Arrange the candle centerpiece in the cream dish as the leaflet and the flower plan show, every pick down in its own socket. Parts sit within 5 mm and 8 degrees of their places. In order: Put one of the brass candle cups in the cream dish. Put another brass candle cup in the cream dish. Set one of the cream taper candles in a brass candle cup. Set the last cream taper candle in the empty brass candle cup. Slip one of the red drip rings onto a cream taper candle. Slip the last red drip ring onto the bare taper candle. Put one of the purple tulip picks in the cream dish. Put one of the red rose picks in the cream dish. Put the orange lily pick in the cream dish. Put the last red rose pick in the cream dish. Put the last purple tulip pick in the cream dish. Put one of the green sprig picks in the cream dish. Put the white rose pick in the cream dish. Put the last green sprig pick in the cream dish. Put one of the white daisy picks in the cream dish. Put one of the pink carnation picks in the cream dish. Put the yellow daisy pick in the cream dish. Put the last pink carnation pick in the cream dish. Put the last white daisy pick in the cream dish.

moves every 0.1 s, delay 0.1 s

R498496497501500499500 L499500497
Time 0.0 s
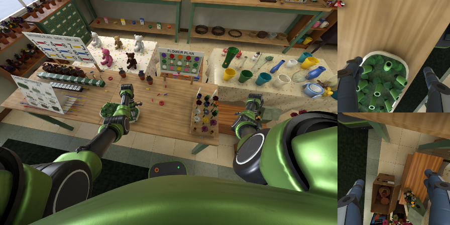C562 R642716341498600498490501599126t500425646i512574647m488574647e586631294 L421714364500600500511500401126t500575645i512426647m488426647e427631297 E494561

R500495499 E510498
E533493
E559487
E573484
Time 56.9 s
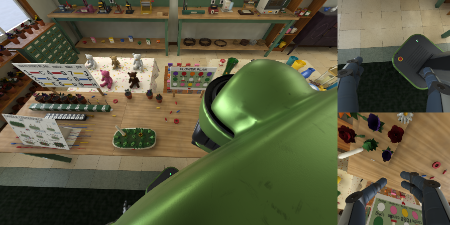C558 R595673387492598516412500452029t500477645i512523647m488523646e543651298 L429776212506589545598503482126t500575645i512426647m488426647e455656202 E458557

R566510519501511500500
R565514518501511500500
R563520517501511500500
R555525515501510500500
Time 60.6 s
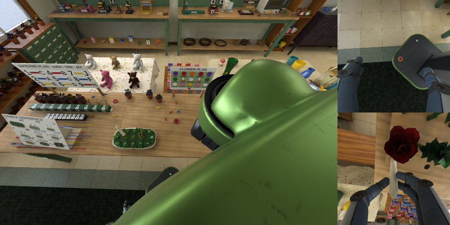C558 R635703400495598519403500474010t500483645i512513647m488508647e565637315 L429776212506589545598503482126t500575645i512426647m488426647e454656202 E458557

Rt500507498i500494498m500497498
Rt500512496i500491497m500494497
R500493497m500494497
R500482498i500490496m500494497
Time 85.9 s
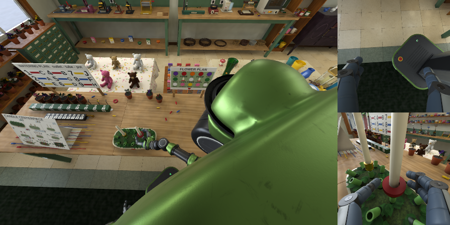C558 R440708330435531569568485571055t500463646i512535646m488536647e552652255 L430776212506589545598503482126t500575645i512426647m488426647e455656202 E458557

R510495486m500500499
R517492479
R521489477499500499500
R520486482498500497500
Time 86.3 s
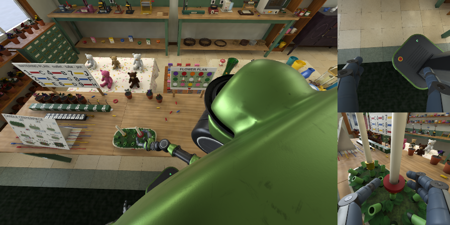C558 R443706326435532569568484571055t500463646i512535646m488536646e556650253 L430776212506589545598503482126t500575645i512426647m488426647e455656202 E458557

R519480494497500492500
R520474508497501488500
R523467522498503484500
R522464534499504482500
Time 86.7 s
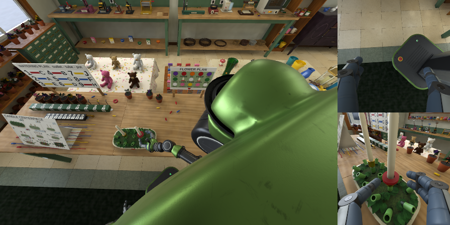C558 R449700324437538568567482572056t500463646i512535646m488536646e561647247 L430776212506589545598503482126t500575645i512426647m488426647e455656203 E458557

R516464545499505483500
R510467552497505485500
R507471557495503490500
R510473558495501496500
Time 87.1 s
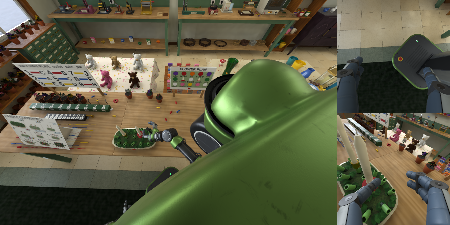C558 R456688338449551569565471570056t500463646i512535646m488536646e553649244 L430776212506589545598503482126t500575645i512426647m488426647e455656203 E458557

R518475556498499504500
R528476550501497510500
R538476544504497513500
R545476538506498515500
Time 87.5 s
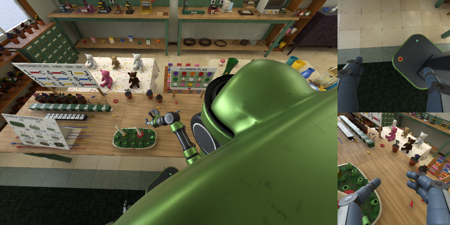C558 R462679357448553567565474572056t500463646i512535646m488536646e537654251 L430776212506589545598503482126t500575645i512426647m488426647e456656202 E458557

R548477534507499516500
R546479530507500515500
R537481526506501511500
R526485520504501507500
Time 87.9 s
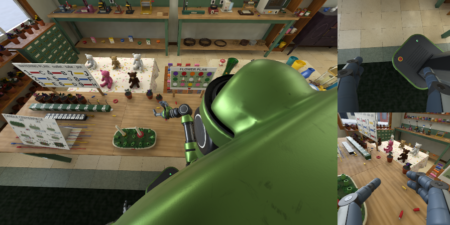C558 R477671371437538568567481572056t500463646i512535646m488536646e529655256 L430776212506589545598503482126t500575645i512426647m488426647e455656203 E458557

R513491511
R505496504
hold
hold
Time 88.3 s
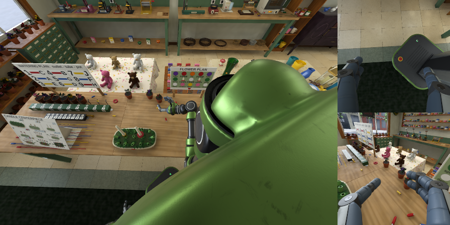C558 R483666376436531570569483571056t500463646i512535646m488536646e527656260 L430776212506589545598503482126t500575645i512426647m488426647e455656202 E458557

hold
B501501500
B504504500
B508508500
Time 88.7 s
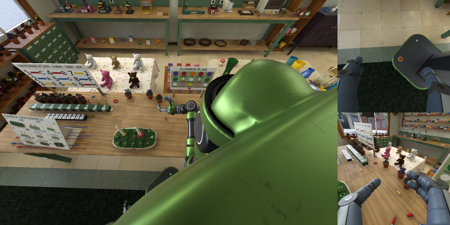C558 R483666376436531570569483571056t500463646i512535646m488536646e527656261 L430776212506589545598503482126t500575645i512426647m488426647e455656202 E458557

R498501498500500500500 B514513500
B519518500
B524523500
B528527500
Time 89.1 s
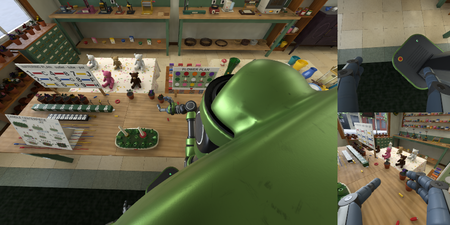C558 R482666376436531570569483571056t500463646i512535646m488536646e525656261 L429775212506589545598503482126t500575645i512426647m488426647e453656202 E458557

B533531500
B537535500
B540538500
B543541500
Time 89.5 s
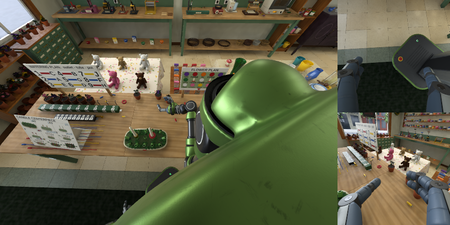C558 R483666376436531570569483571056t500463646i512535646m488536646e526656261 L429776212506589545598503482126t500575645i512426647m488426647e454656202 E458557

B546544500
B548546500
B550548500
B552549500
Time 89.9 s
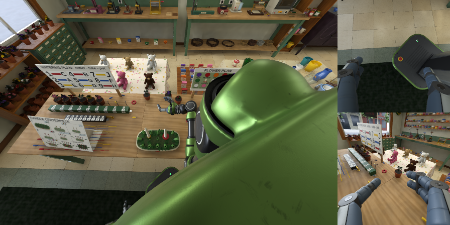C558 R483666376436531570569483571056t500463646i512535646m488536646e527656261 L429776212506589545598503482126t500575645i512426647m488426647e454656202 E458557

B552550500
B552550500
B552550500
B552549500
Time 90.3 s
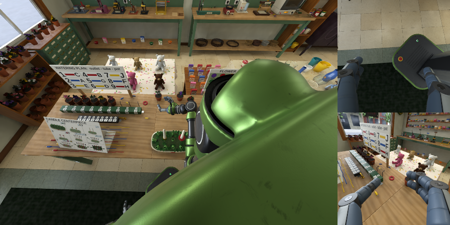C558 R484667376436531570569483571056t500463646i512535646m488536646e527656260 L430776212506589545598503482126t500575645i512426647m488426647e455656202 E458557

B550549501
R501500498 B547547501
B545545501
B542543501
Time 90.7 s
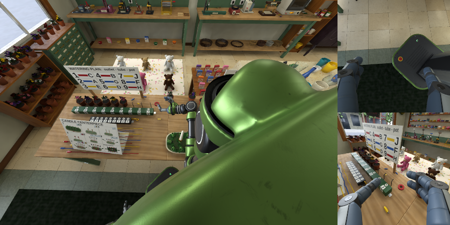C558 R485667376436532570569483571056t500463646i512535646m488536646e529656260 L431776212506589545598502482126t500575645i512426647m488426647e457656202 E458557

B539540502
B535536502
B531533501
B527529500
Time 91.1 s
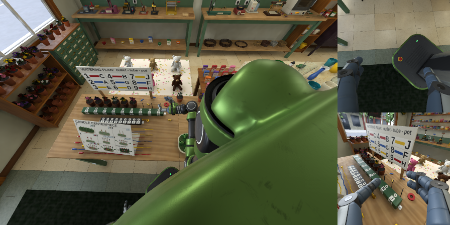C558 R485666376436531570569484571056t500463646i512535646m488536646e528656260 L431776212506589545598503482126t500575645i512426647m488426647e457656202 E458557

B523524500
B519518500
L503500497 B514513500
B508509500
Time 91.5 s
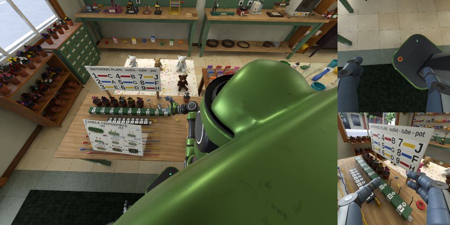C558 R486666376436531570569483571056t500463646i512535646m488536646e530656260 L433776212506589545598502482126t500575645i512426647m488426647e460656203 E458557

hold
hold
hold
hold
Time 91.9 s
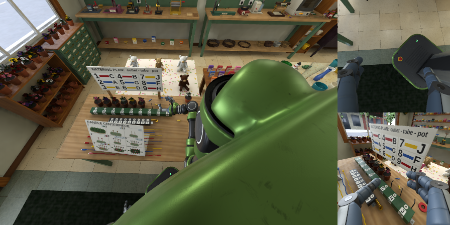C558 R486666376436531570569483571056t500463646i512535646m488536646e530656260 L433776212506589545598502482126t500575645i512426647m488426647e460655202 E458557

hold
hold
R499501498 L500503498
R500505498e502507513 L501507497e502506497
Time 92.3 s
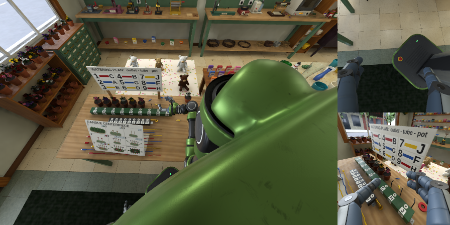C558 R486666376436531570569483571056t500463646i512535646m488536646e529656260 L432776212506589545598503482126t500575645i512426647m488426647e459656203 E458557

R501513497e502515513 L501514497e503513498
R501522498e502523514 L500523497e502521497
R500529498e502527513 L500530498e498526496
R500531498e502528513 L500533497e496527495
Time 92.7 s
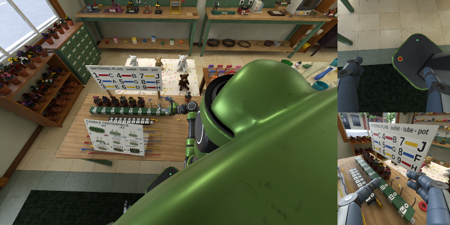C558 R486666376436531570569483571056t500463646i512535646m488536646e529656260 L432776212506589545598503482126t500575645i512426647m488426647e459656203 E458557

R500531498e502528513 L500532497e496527496
R501529498e502528513 L500530497e499526497
R501527498e502528513 L500528498e501526498
R501526498e502528513 L500527497e502526498
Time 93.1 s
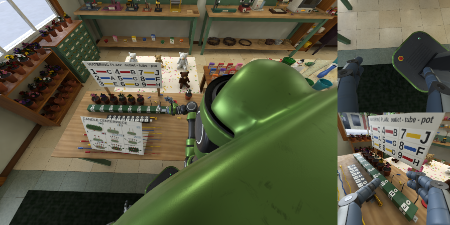C558 R486668376436531570569483571056t500463646i512535646m488536646e529656260 L432777212506589545598503482126t500575645i512426647m488426647e457656202 E458557

R500525498e502528513 L500526497e503526498
R500525498e502528513 L500527497e503526498
R500526498e502528513 L500528498e502526498
R500527498e502528513 L501528498e502526498
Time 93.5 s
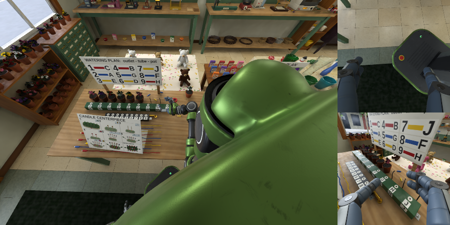C558 R486668376436531570569483571056t500463646i512535646m488536646e529656260 L432777212506589545598503482126t500575645i512426647m488426647e457656202 E458557

R500525498e502528513 L500526498e503526498
R501520498e502528513 L500521497e509525500
R501513498e501521513 L500514497e509518500
hold
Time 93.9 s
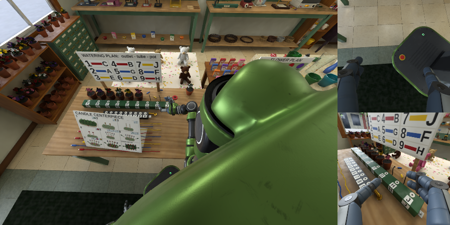C558 R485667376436531570569483571056t500463646i512535646m488536646e529656260 L432777212506589545598503482126t500575645i512426647m488426647e458656202 E458557

hold
hold
R501500499i500501500
R504492505t500498499i500503500m500502500
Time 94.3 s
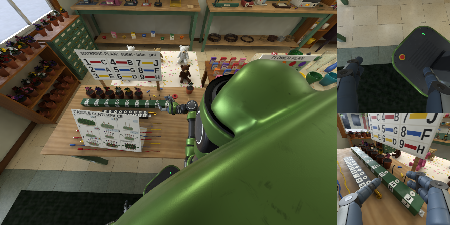C558 R486666376436531570569483571056t500463646i512535646m488536646e529656261 L432775212506589545598503482126t500575645i512426647m488426647e459655203 E458557

R509486513 L500502498
R518488527t500498500
R525497539500499500500
R530509547
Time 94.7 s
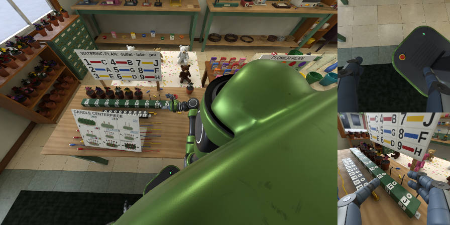C558 R488663380436531570569483571059t500461645i512538646m488538646e529656266 L432776212506589545598503482126t500575645i512426647m488426647e459655203 E458557

R532519550
R531527549
R530531548
R528534545
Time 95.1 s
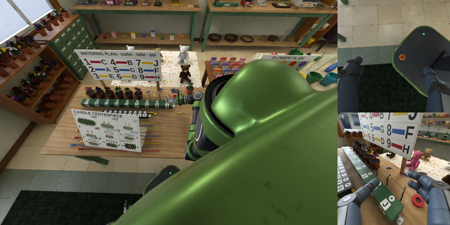C558 R499668397435531569568484572060t500460646i512538646m488538646e532656284 L432775212506589545598503482126t500575645i512426647m488426647e459655203 E458557

R527535543
R522535537
R517533531
R512532525
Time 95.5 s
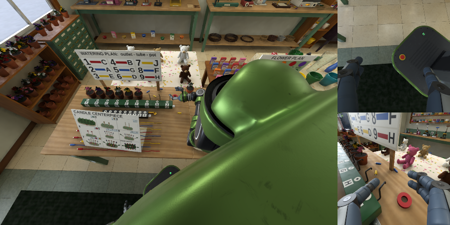C558 R508680413434531569568484572060t500460646i512538646m488538646e537652300 L432776212506589545598503482126t500575645i512426647m488426647e459655203 E458557

R508532520
R504532514
R502530508
R500521503
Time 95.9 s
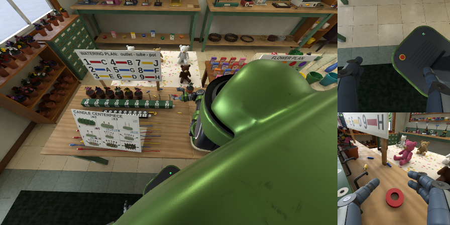C558 R511691421435531569568484572060t500460646i512538646m488538646e540647311 L432776212506589545598503482126t500575645i512426647m488426647e459655203 E458557

R500510500
R500502498500501500500
hold
hold
